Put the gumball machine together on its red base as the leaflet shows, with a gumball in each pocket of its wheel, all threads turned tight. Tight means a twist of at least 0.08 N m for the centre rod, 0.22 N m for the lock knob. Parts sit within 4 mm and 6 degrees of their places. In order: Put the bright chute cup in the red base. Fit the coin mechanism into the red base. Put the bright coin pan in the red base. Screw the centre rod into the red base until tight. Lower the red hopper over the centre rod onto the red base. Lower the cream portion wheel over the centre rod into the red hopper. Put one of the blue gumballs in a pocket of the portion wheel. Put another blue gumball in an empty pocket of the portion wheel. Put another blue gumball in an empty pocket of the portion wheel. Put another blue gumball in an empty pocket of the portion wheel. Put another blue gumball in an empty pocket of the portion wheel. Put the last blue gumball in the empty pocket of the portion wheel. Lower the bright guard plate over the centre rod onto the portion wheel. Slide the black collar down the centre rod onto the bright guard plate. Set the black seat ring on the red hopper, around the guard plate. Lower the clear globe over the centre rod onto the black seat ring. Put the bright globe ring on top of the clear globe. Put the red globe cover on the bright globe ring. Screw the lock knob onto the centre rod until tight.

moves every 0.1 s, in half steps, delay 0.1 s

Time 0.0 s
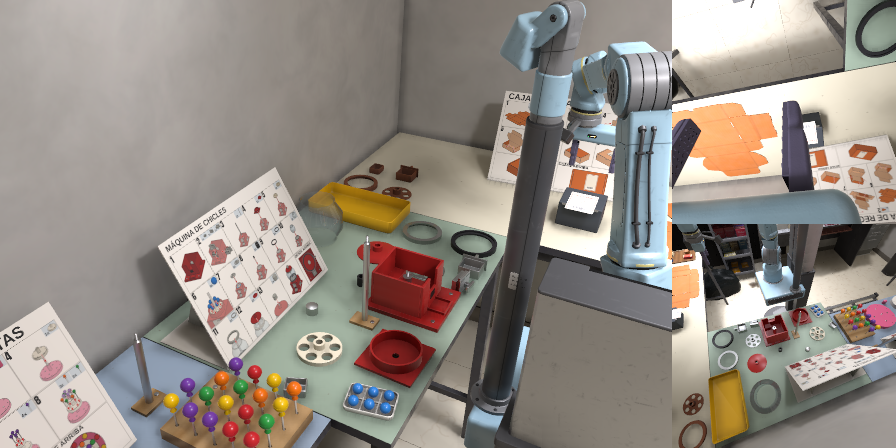C530 R637646565499600500412499547072e626575486

hold
B501500503
B502500510
B504500521
B506500531
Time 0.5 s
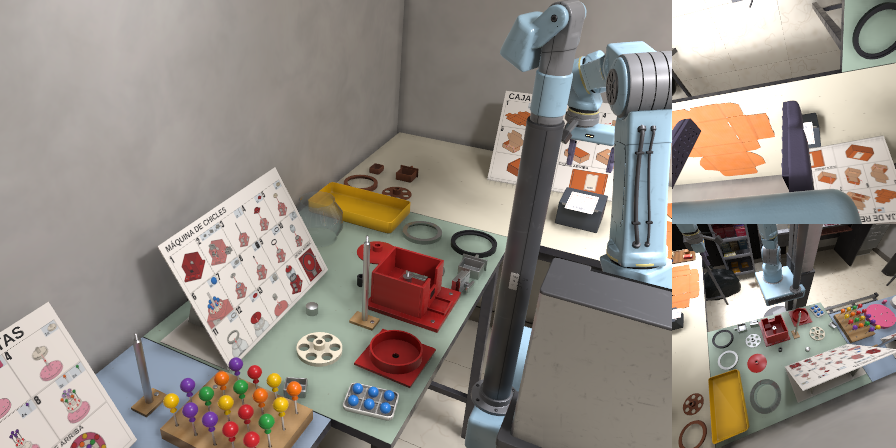C530 R635646565499600500411499545072e625575487

B508500541
B509499550
B511499558
B512499564
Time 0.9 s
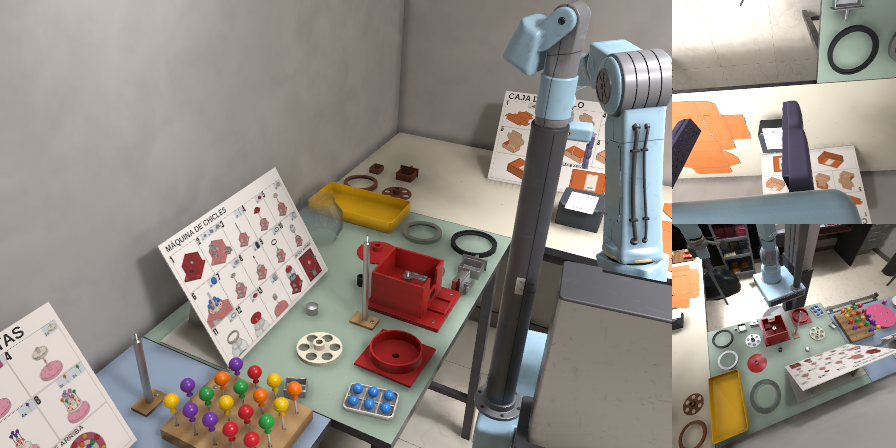C530 R621646568499600500406499533072e623575489

B514497570
B514496574
B515496577
B515495578
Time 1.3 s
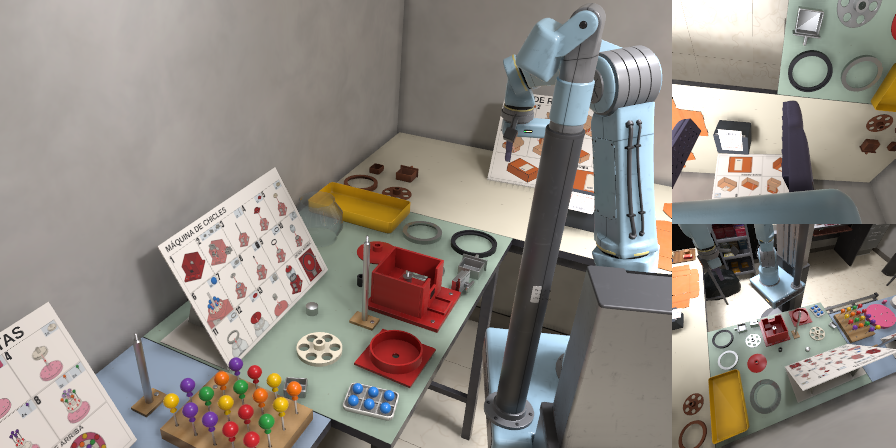C530 R599646570499600500401499512072e618575492

B515493578
B514493578
B513493574
B511492570
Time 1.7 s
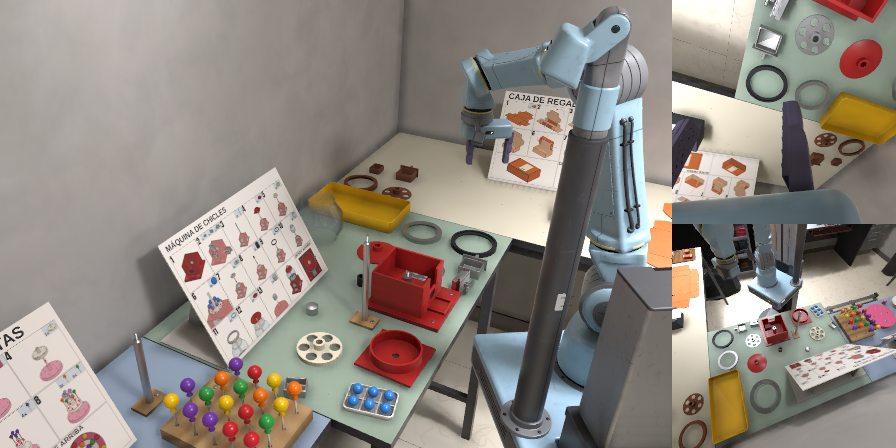C530 R576646565500600500401500488072e613575495

B510492565
B509493558
B507494551
B505495542
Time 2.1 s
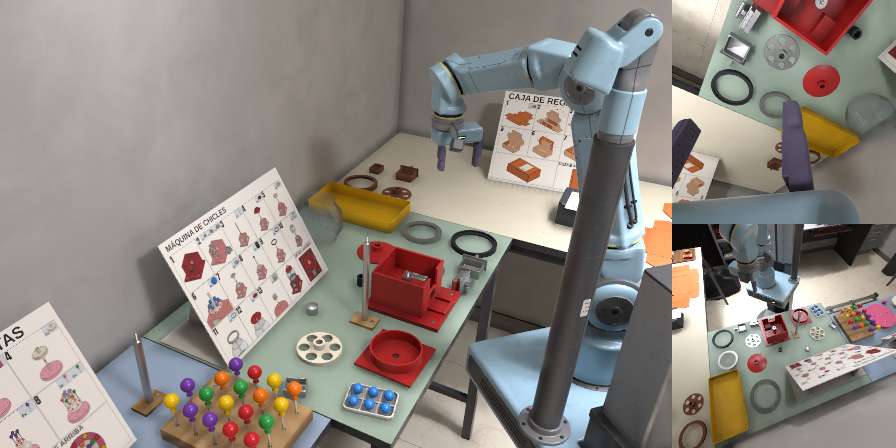C530 R561646556500600500405500469072e610575495

B504495533
B503497522
B502498512
hold
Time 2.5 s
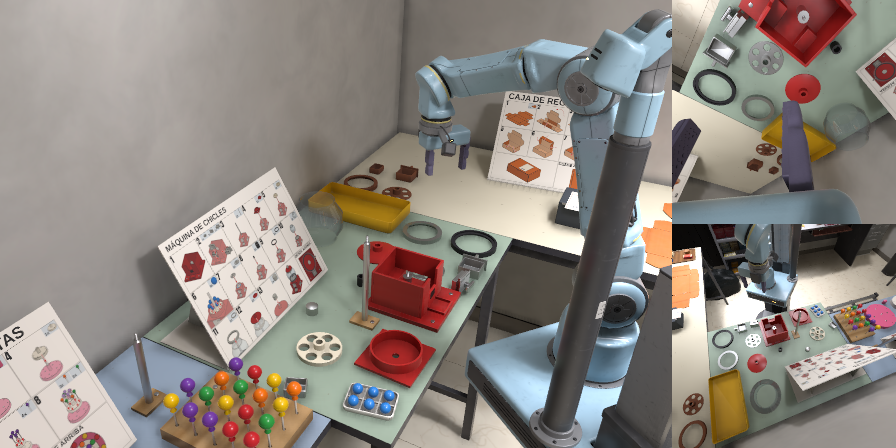C530 R554646551500600500408499460072e609575494

hold
hold
hold
hold
R495514490498500498500
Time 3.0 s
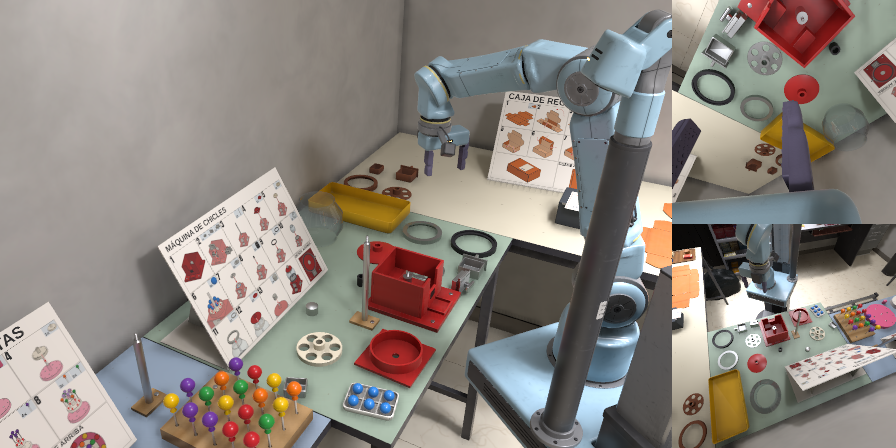C530 R554646551499600500408499460072e609575494

R492532477496498498500
R485552463492496497500
R482566453490496495500
R475582444487494493500
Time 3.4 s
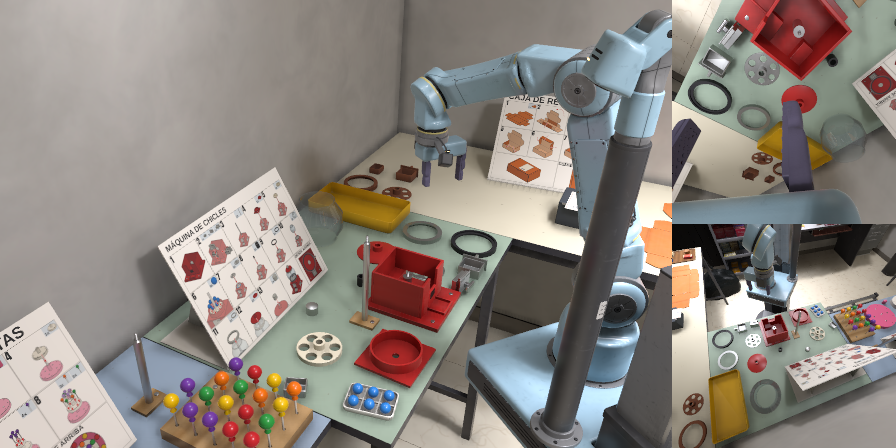C530 R553652546501600496409499459072e606576494

R474588438487494493500
R474588438487494493500
R476588438487494493500
R477584442488494495500
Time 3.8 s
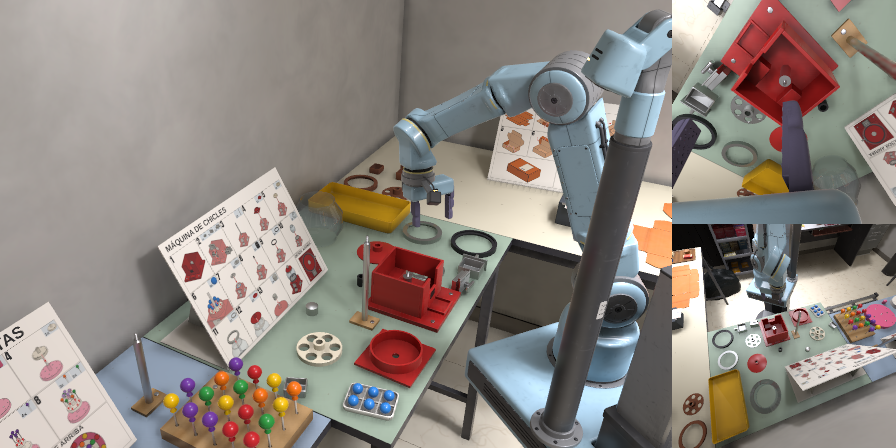C530 R547671533507599487411500455072e596579494

R479574448490496495500e443526493
R487556461492496495500e453524492
R490538473494498497500
R495518486
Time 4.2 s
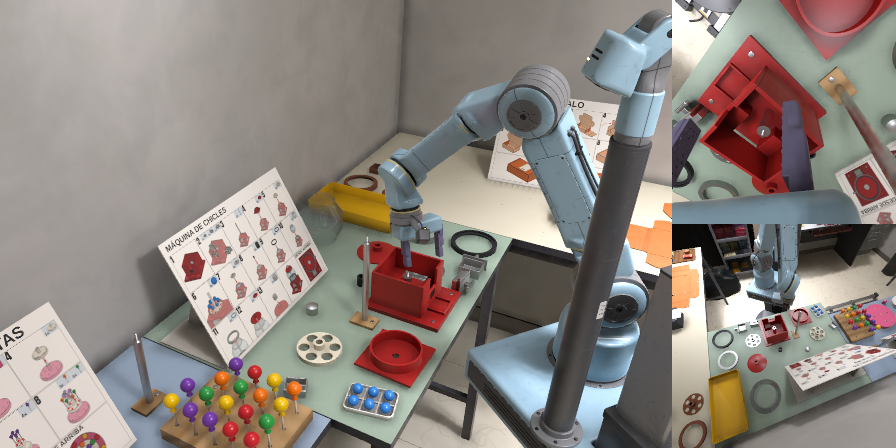C530 R543687522512597479413500451072e584585493

hold
hold
hold
R498500482500494500460
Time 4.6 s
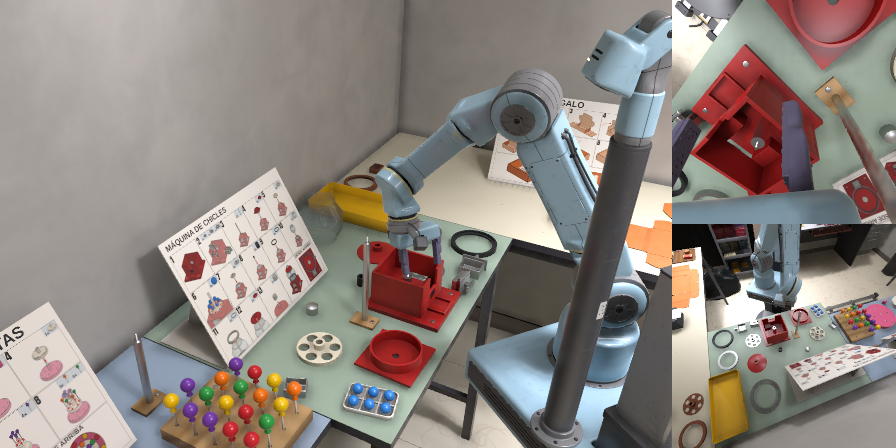C530 R542690520513597478413500452072e582586493

R496500458500486500460
R490500431500478500460
R482500413500474500460
R471500400500470500468
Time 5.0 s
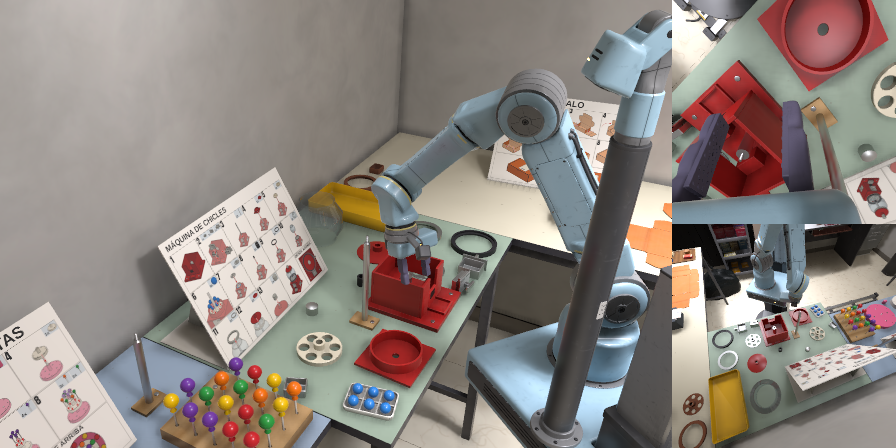C530 R541690509515597479419500441040e583585489

R461500397498468500500
R445500400498466500500
R432502410500466500500
R417508423500466500500e446538459
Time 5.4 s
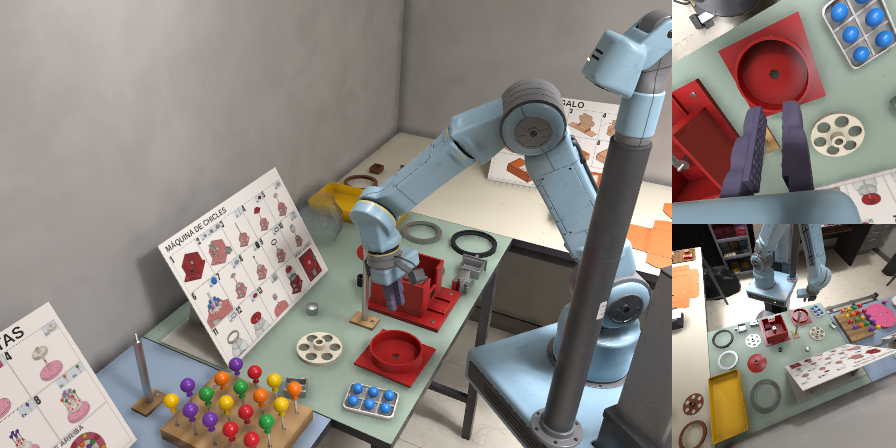C530 R530689487520597483437500423015e581587481

R410518440498466500500
R404536456498466500500
R403552470500466500500
R406564486500466500500
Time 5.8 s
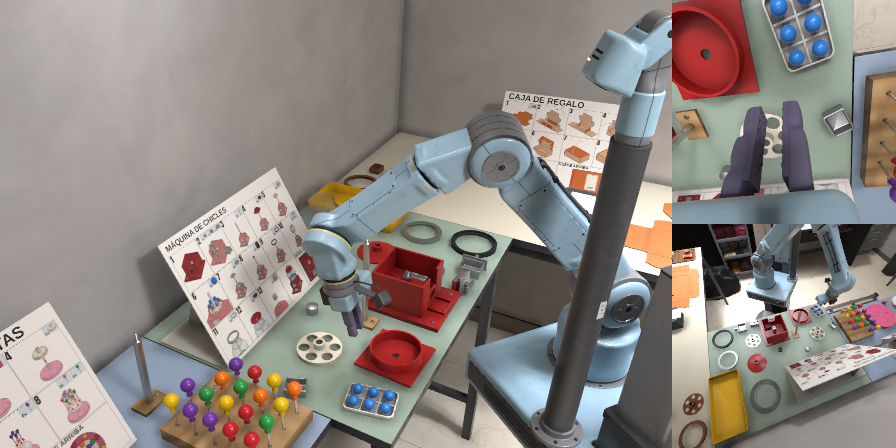C530 R510695475524596489459500409015e566597473

R409572498498466500500
R418574507498470500500
R431568512500474502500
R449554513500478502500
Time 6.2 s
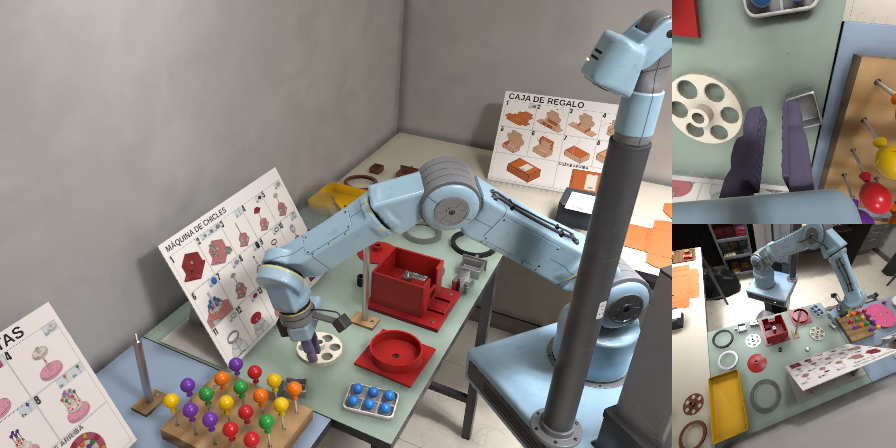C530 R491710474527596495482499402015e549617473

R465538509500486500500
R482518506500494500500
hold
R500500504500500502500
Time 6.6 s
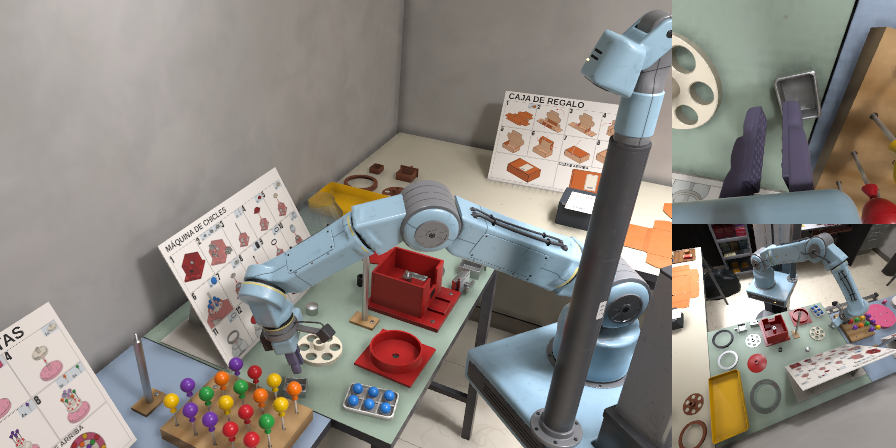C530 R485717475527596497492499400015e542628474

hold
hold
R496512502
R492526505500498500500
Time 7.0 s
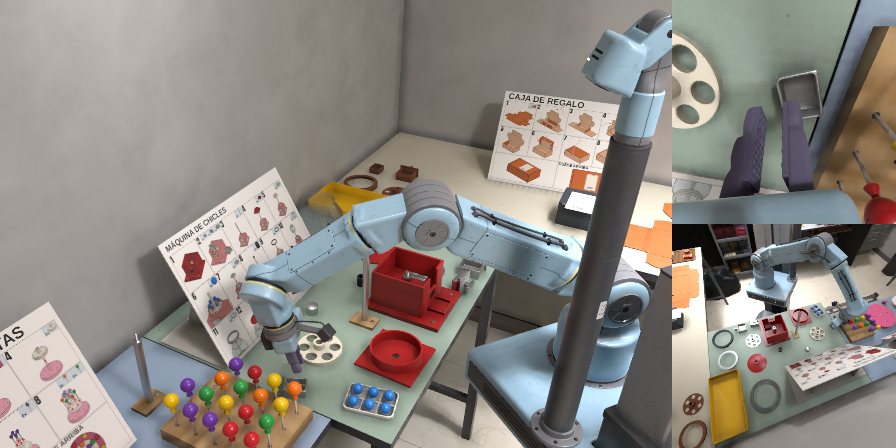C530 R485717476526596497492499400015e542628475

R494534505
R498534502
R500528502
R500518502
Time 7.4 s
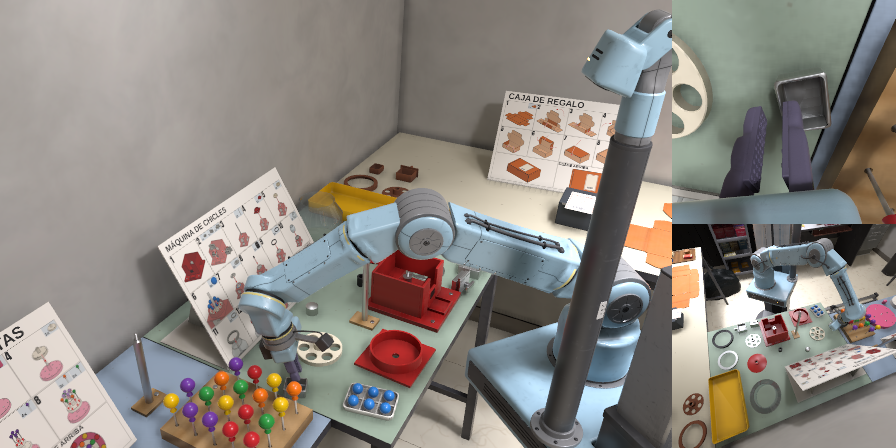C530 R484724476526596497492499400015e540633475

R500506502
hold
hold
R500500500500500500486
hold
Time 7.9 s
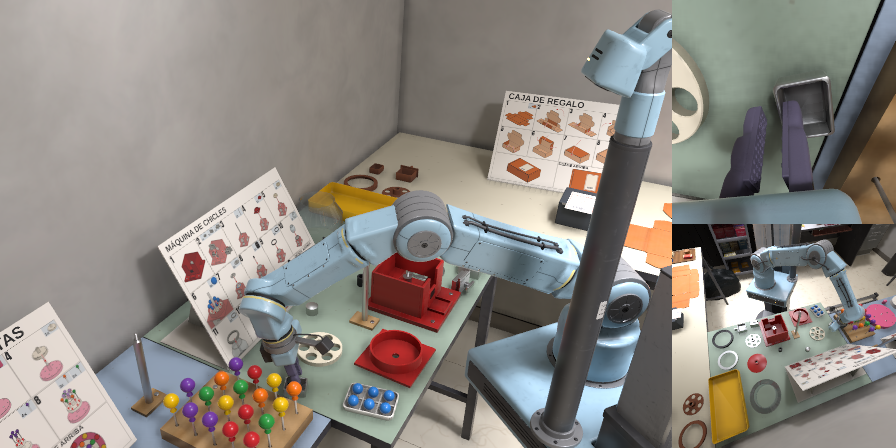C530 R484726477526596497492499400015e540634475

hold
hold
hold
hold
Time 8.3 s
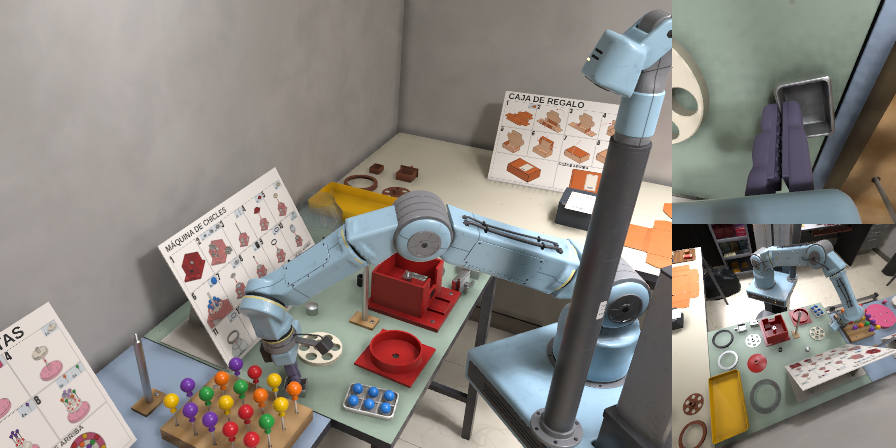C530 R484726477526596497492499400002e540634476

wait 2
R500488500
R500476500
R500470500e507484493
R500474500
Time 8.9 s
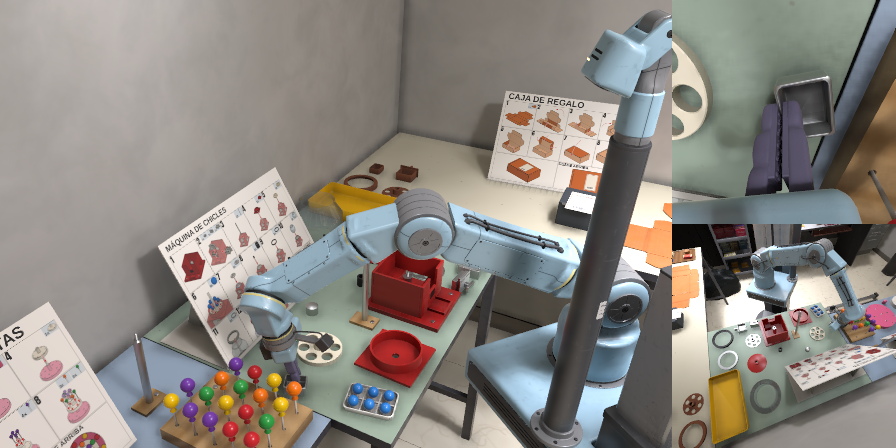C530 R484723477526596497492499400002e540632476

R500484500
hold
hold
hold
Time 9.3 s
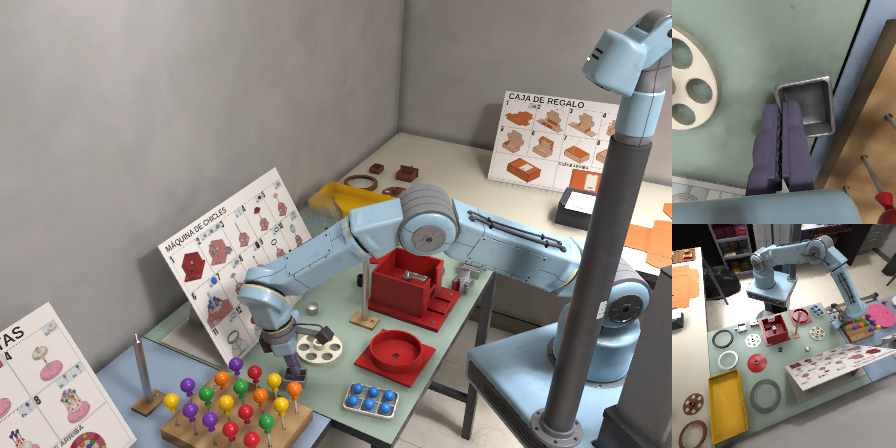C530 R484719477526596497492499400002e541631475

R515490493500508500500
R535478485500516500500
R558464477500526500500
R576456469500534500500
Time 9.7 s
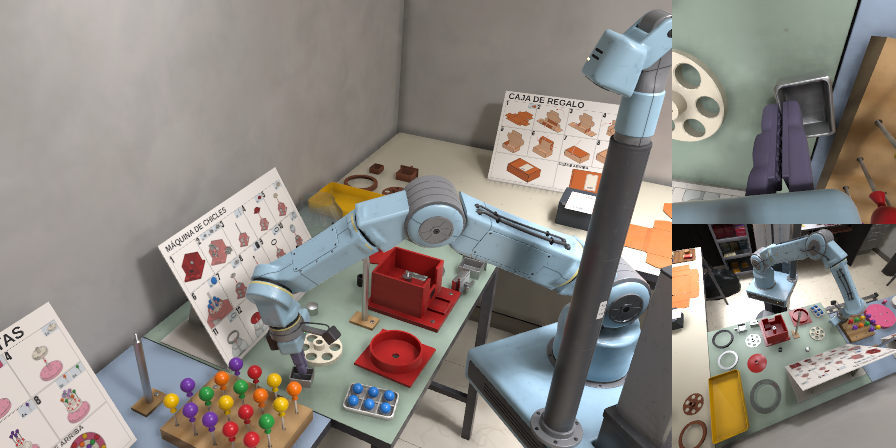C530 R489716474526597495484499401002e544626474

R589448464500540500500
R595444464500544498500
R600446471500546498500
R605448479500546498500
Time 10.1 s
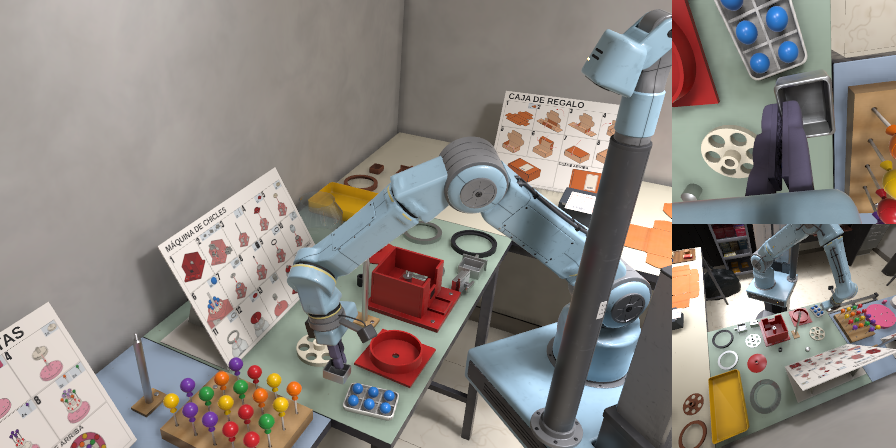C530 R509705467523596487454499411002e557607470

R608454491500544500500e590426494
R609462505500544500500e593432502
R610470520500544498500
R608478539500544498500
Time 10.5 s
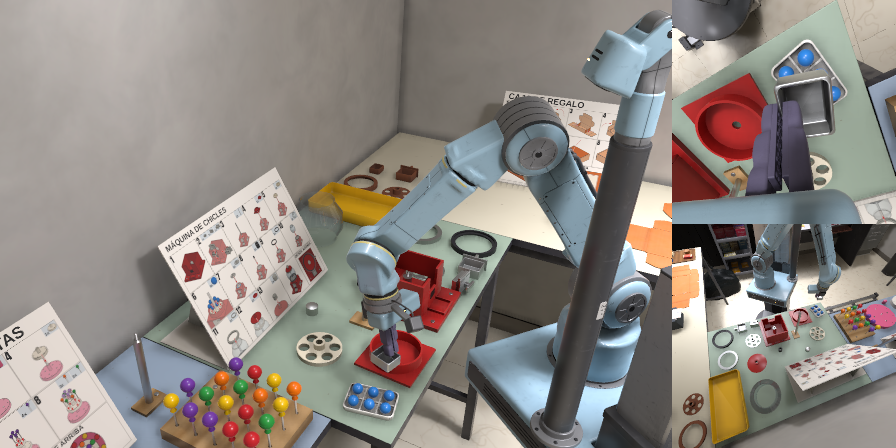C530 R533696466517597480427499432002e577590469

R603488553500546498500
R596496566500546498500
R585506577500546498500
R576514588500544500500
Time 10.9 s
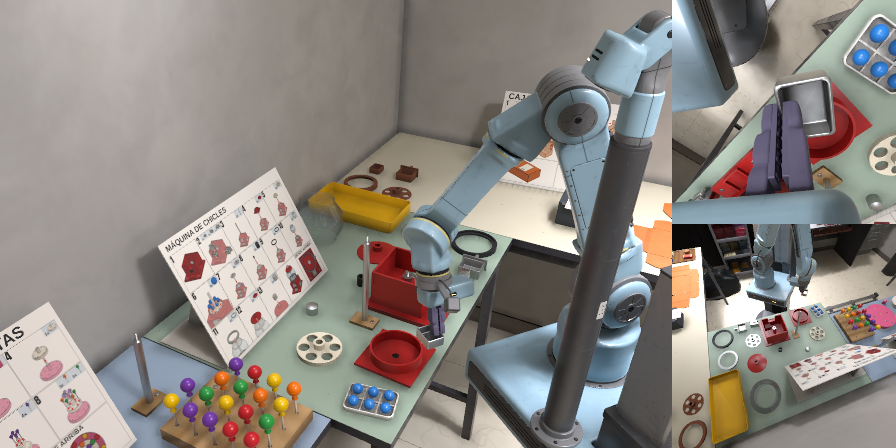C530 R555694479510596475408499461002e594580477

R561524595502544500500
R547534600502544498500e475508536
R531542604500544498500
R517546605500544500500
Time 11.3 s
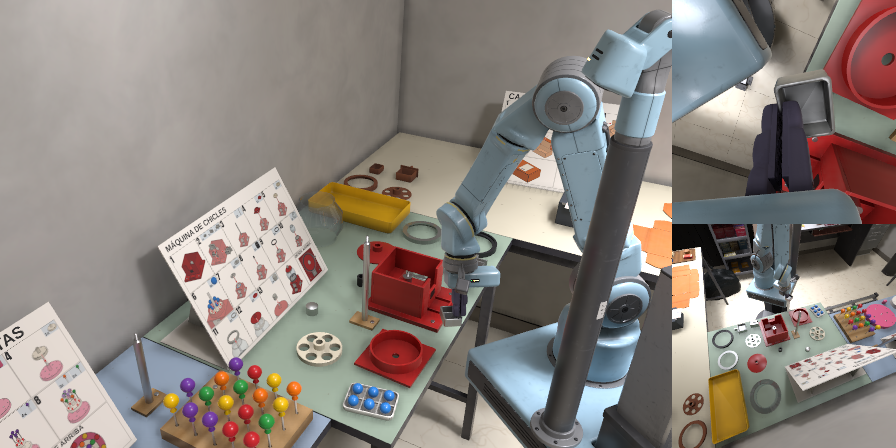C530 R567700500501596473400500495002e596579486

R507550608502546500500
R499554606502544500500
R495552601500542500500
R494546589500538500500e451548564
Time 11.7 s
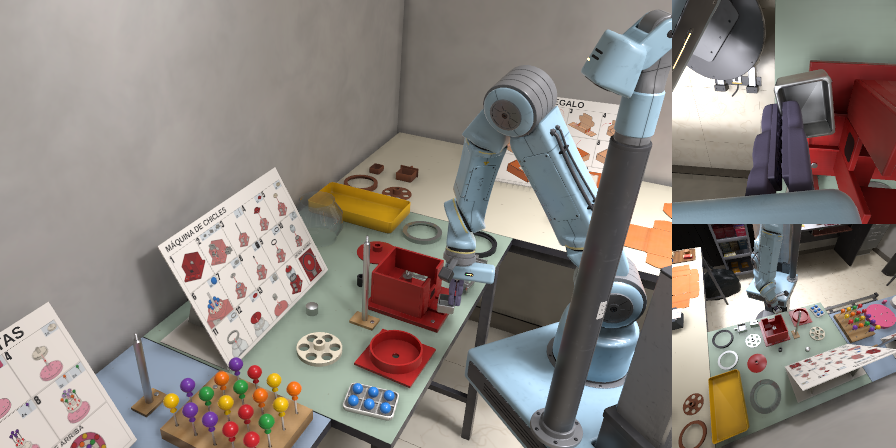C530 R568712523492596474404500528002e582587502

R496534569502530500500e464538547
R496522547502520500500e479524534
R498512524e492512519
Re498506504
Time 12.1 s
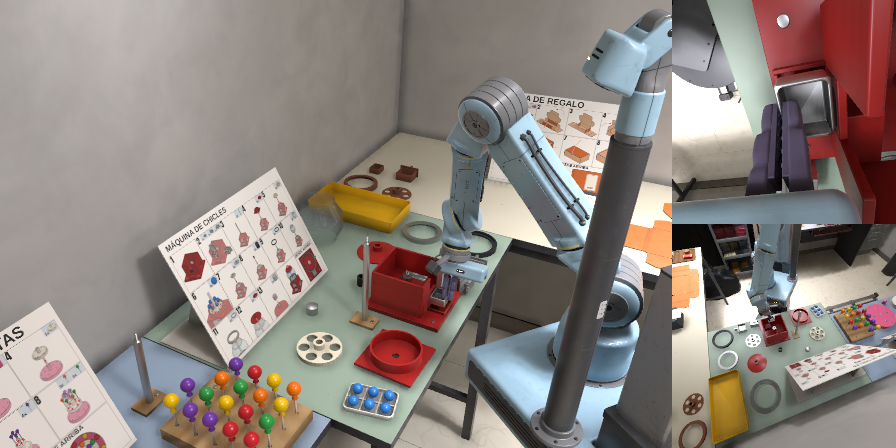C530 R567719537488596476412500547002e574596513

hold
hold
R500508498500500502500
R500516496
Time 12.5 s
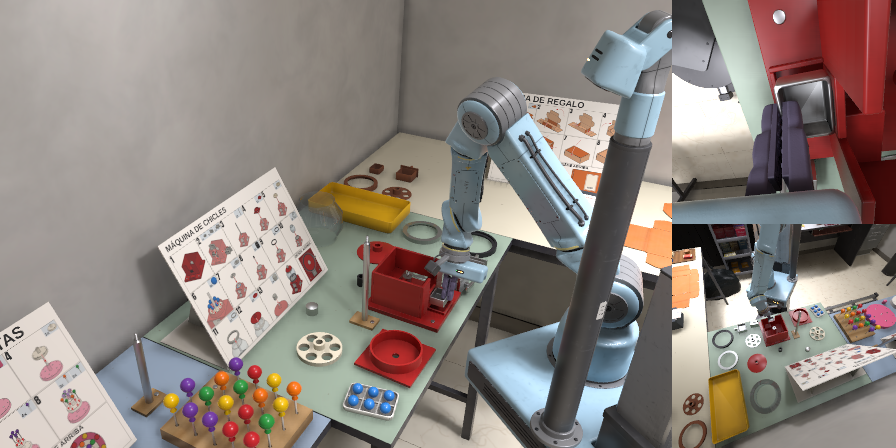C530 R567719537487596477412500547002e573596514

R500518496
R500514498
R500508500
hold
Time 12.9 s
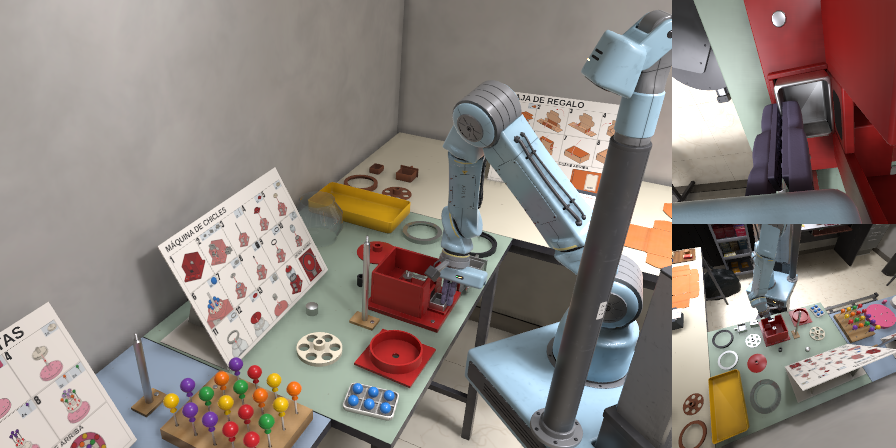C530 R567723536487596477412499547002e572599516

hold
R500500498500500500510
R500500500500500500506
hold
hold
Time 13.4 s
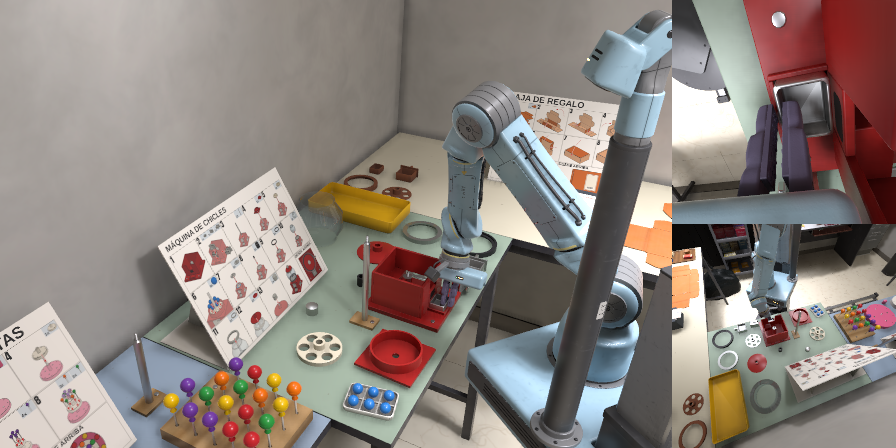C530 R567723536487596477412499547011e572599516

hold
R498500500
hold
R498500500
hold
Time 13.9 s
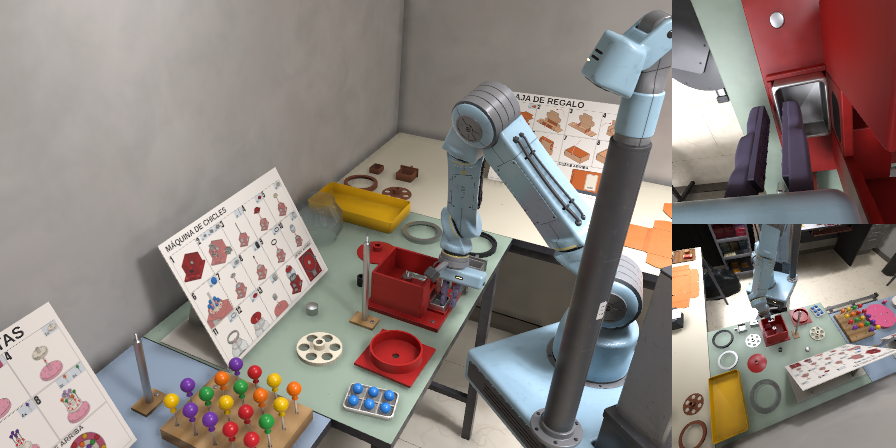C530 R567723536487596477412499547012e571599516

hold
hold
R503484506
R503466510500500500520
R505440516500502500500
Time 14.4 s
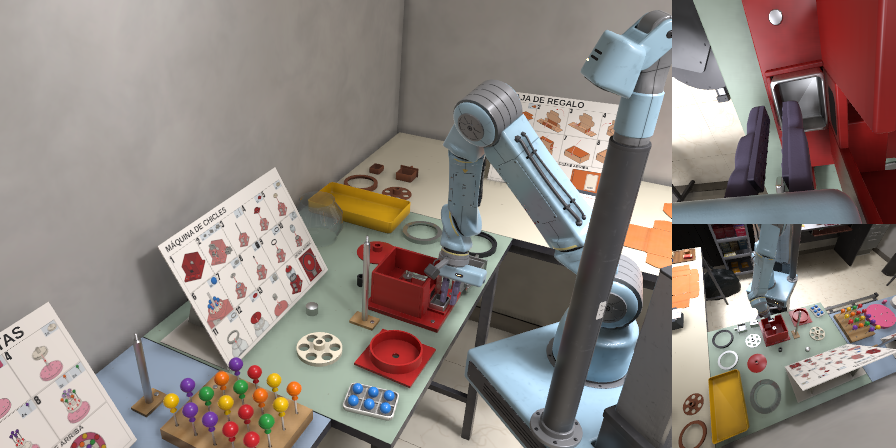C530 R567720537487596477412499547012e572598516

R510420523500506500500
R515406535500508500500
R520408548500508500500
R526444568498508500500
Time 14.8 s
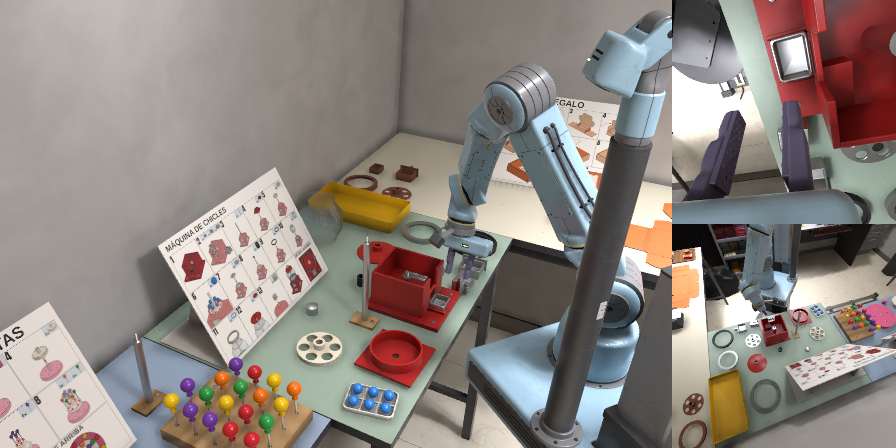C530 R570702544486596477414499551032e583588509

R533490579498508500500e494516543
R529538574500508498500e467538563
R523566554500506500500e460548572
R515566535500504500500
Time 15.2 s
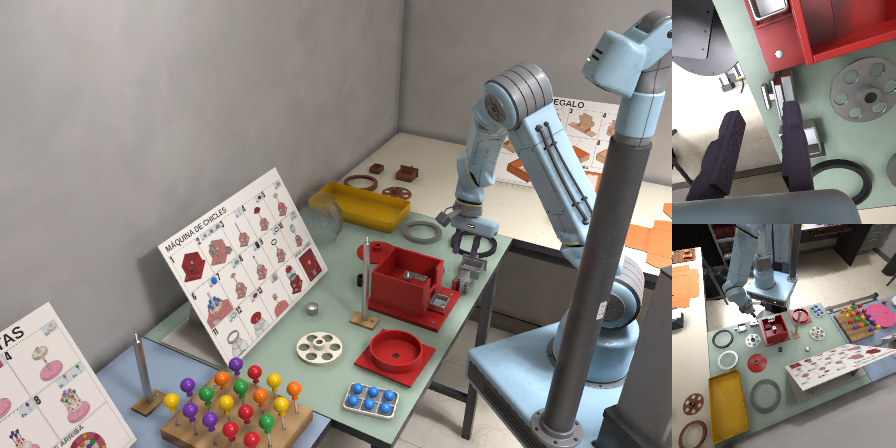C530 R576703559485596477417500556032e584590516

R510550521502504500500
R505526510
hold
hold
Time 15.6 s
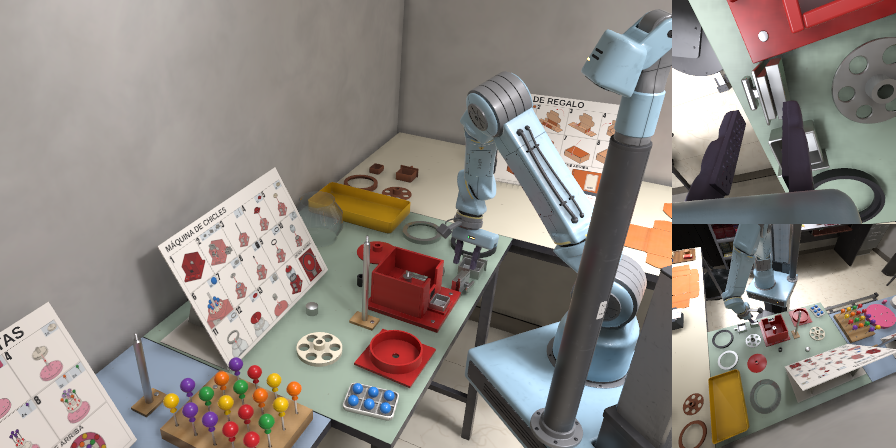C530 R578712563484596478418499558032e579597526

hold
R498514498
R494528499
R496536500
R500538500
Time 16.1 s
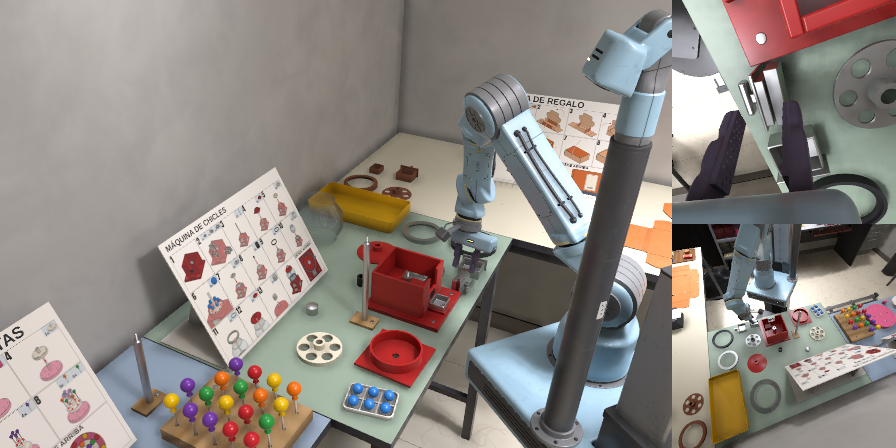C530 R577715563484596478418499558032e578599528

R502530498
R502518498
R502508498
hold
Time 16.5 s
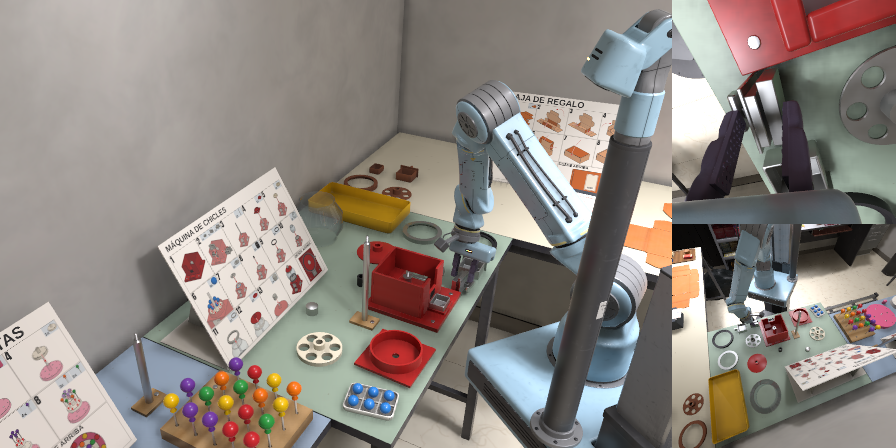C530 R577721563484596478418499558032e576603532

hold
R500498500500500500468
hold
R500500500
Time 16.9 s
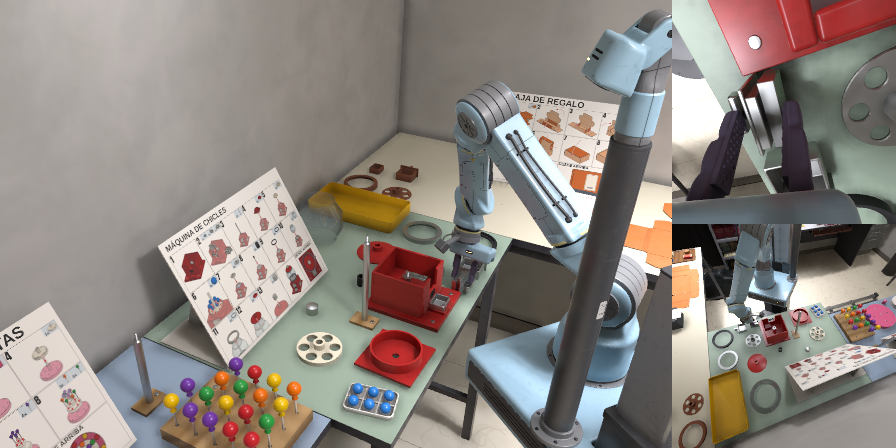C530 R577722562484596478418499558029e576603532

hold
hold
hold
R500488500
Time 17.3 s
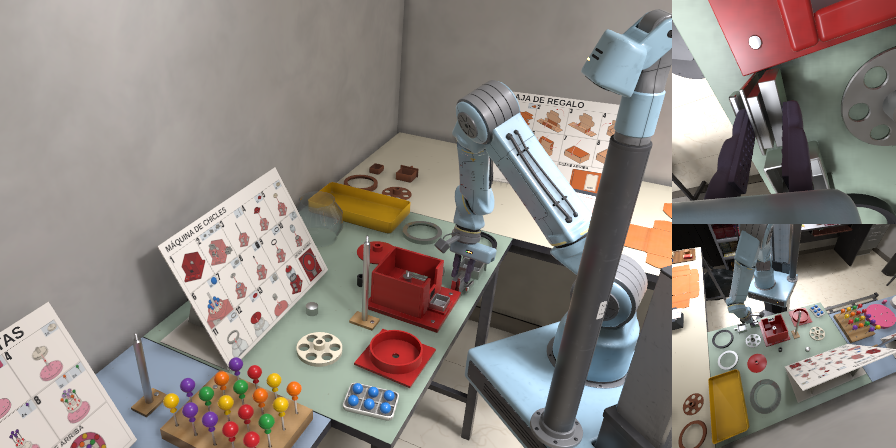C530 R577722562484596478418499558022e576603532

R500476500
R500472500
R500474500
R500482500
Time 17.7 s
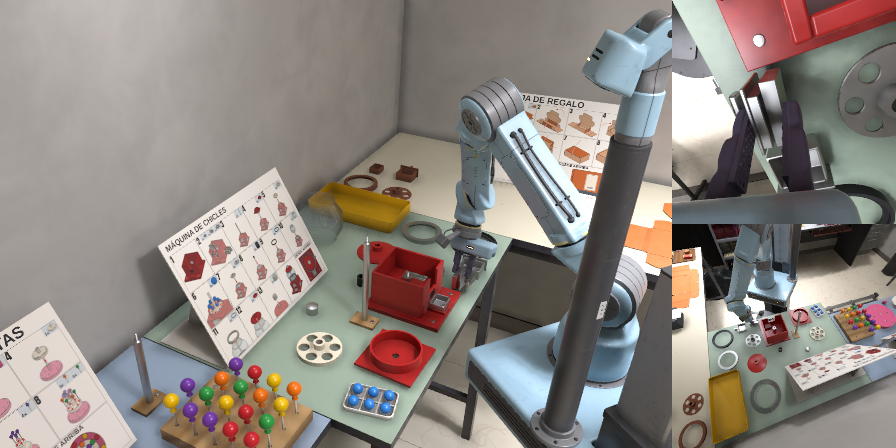C530 R578718562484596478418499558022e578601530

hold
hold
hold
R505486488
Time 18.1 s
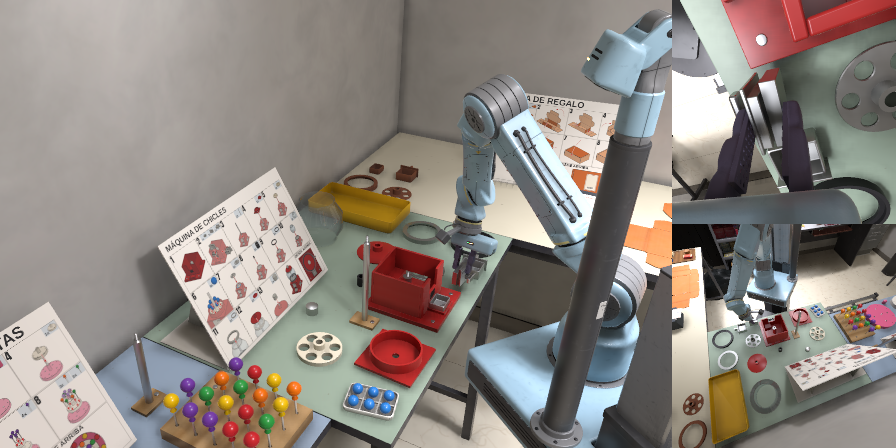C530 R577715562484596478418499558022e578599528

R510470473498498500500
R516448452500496500500
R519434436500494500500
R515424420500494500500
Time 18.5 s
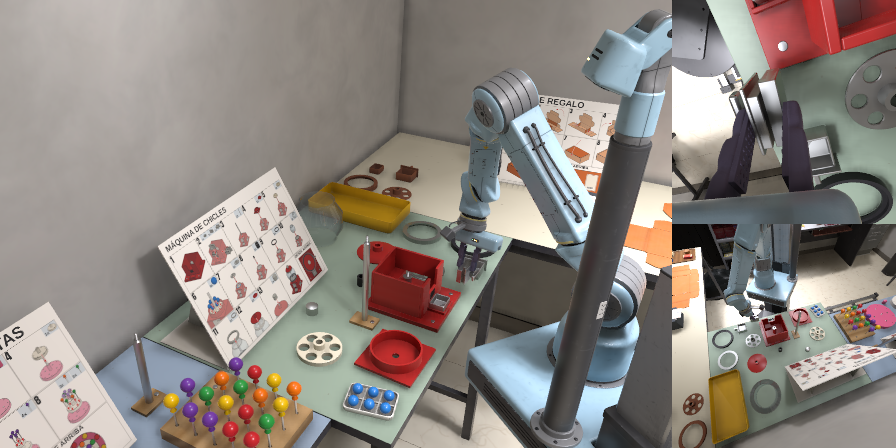C530 R580709557484596478418499557022e583593522

R503426415500494498500
R465448427500492498500
R425474450498492500500
R403492490498492500500e456514478
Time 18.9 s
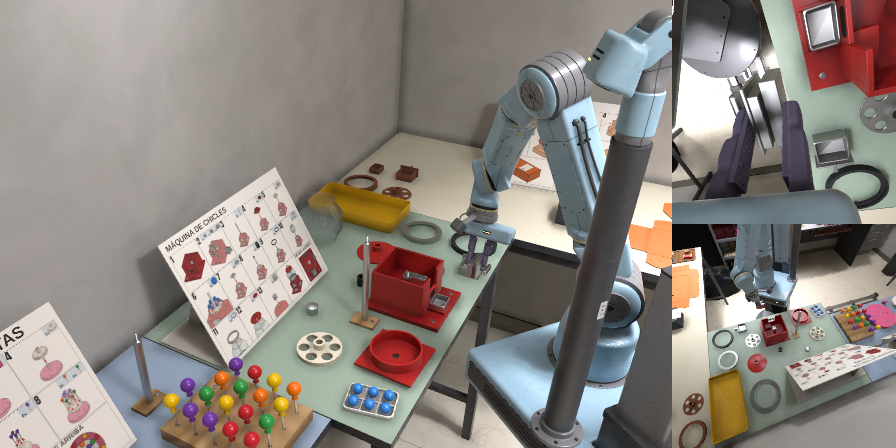C530 R579695540486596478415499552022e596581503

R405498518500494500500
R422500529500496500500
R448500525
R473500514500498502500
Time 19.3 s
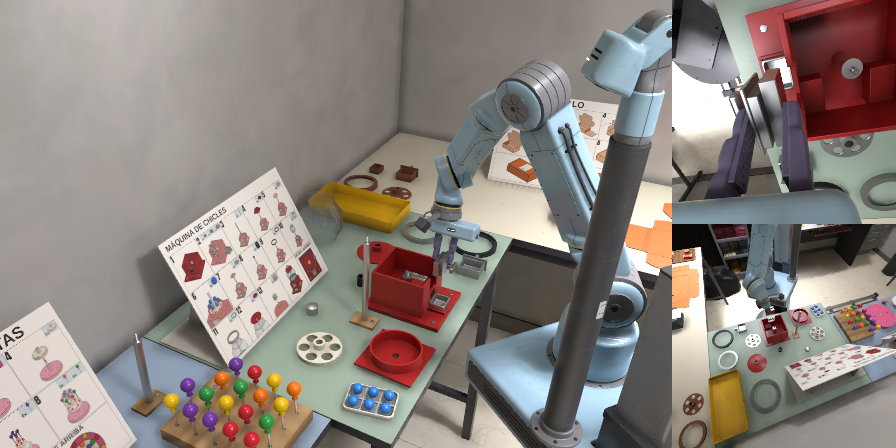C530 R559694541488596476412501548022e586585501

hold
hold
hold
R502506500506500495500
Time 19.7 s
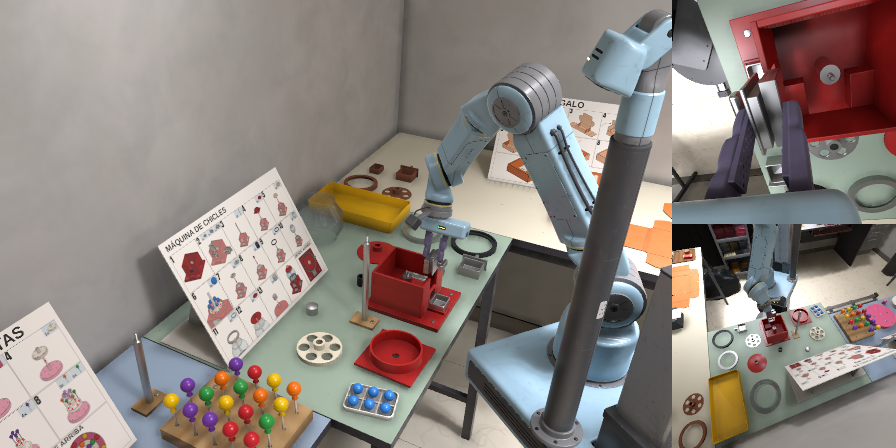C530 R556694543487596476412500548022e583586502

R502510500511500493500
R500510498513500493500
R500508498513500493500
R500506498510500495500
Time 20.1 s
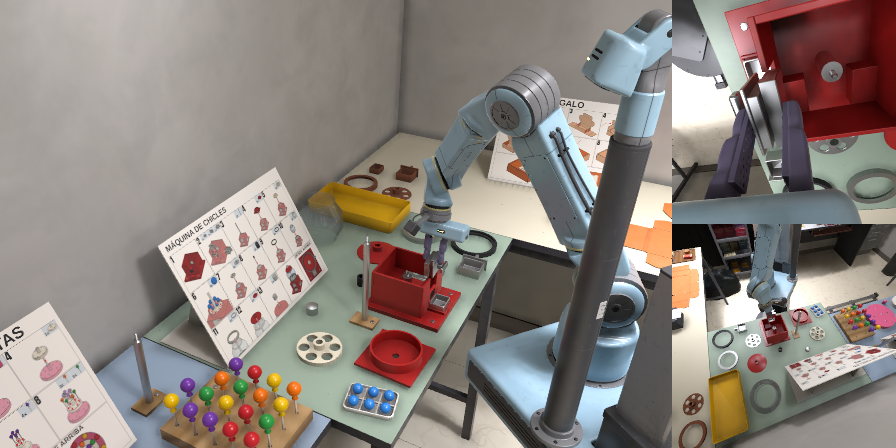C530 R556696543491598483412500547022e582587499

R500506500
R500508498498500500500
R498508498496500500500
R500512498492500503500
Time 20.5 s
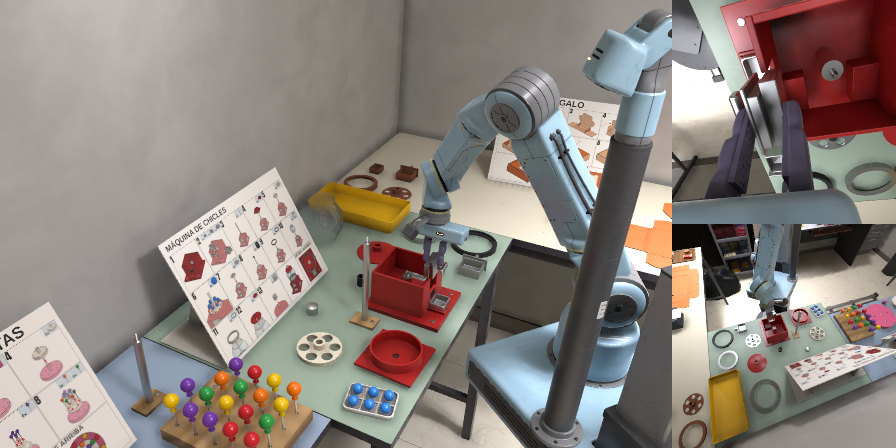C530 R556696542492599486412500548022e581587498

R500514500489500507500
R500516502489500507500
R500516500490500505500
R500516500
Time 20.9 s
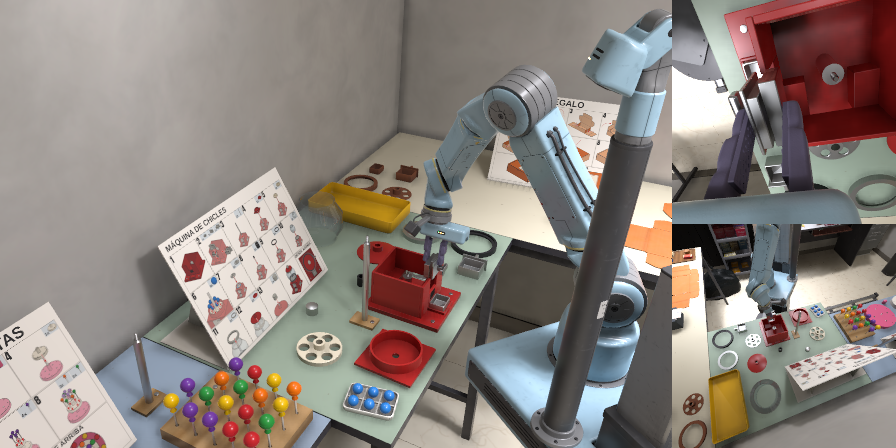C530 R556697543488597478412500548022e581588503

R500516500498500502500
hold
hold
R500506500
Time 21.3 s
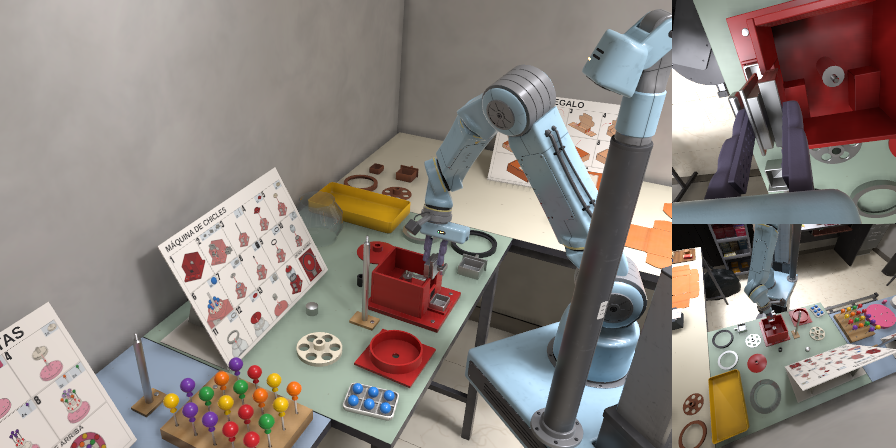C530 R556697543487596476412500548022e581588504

R500496500
R500486500
R500478498
hold
